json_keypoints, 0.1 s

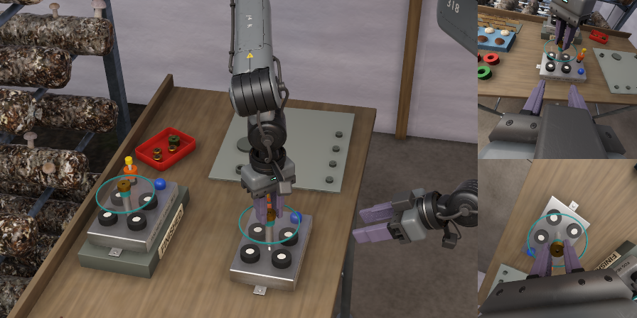R 422 -115 140, 0 0 -100, 99 16 0, 26. L 276 10 162, 66 -56 -50, -64 -77 0, 48. Base. Camera 798 893 1111, -24 -75 -61, -94 33 -5
{"right": {"points": [421.7, -114.8, 259.9, 399.2, -118.3, 139.9, 444.4, -110.8, 140.0]}, "left": {"points": [196.5, 76.9, 221.9, 254.4, -15.6, 161.7, 297.9, 36.2, 161.8]}, "base": [0.0, 0.0, 0.000]}

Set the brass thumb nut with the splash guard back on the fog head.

{"right": {"points": [422.2, -116.5, 255.6, 412.4, -117.8, 135.6, 432.2, -114.6, 135.6]}, "left": {"points": [196.8, 76.5, 222.0, 254.7, -16.1, 161.8, 298.2, 35.7, 161.9]}, "base": [0.0, 0.1, 0.000]}
